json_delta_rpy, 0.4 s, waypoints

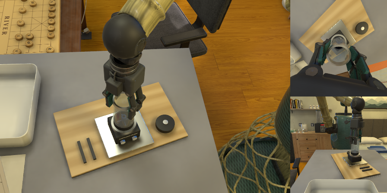R 728 -64 168, 0 1 -100, -71 70 0, 56. Camera 808 364 813, -17 -55 -81, -98 21 7

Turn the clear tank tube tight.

{"arm": {"position": {"x": -0.2, "y": -0.6, "z": 0.4}, "rotation": {"roll": -0.8, "pitch": 0.0, "yaw": -49.8}, "grip": 0.45}}
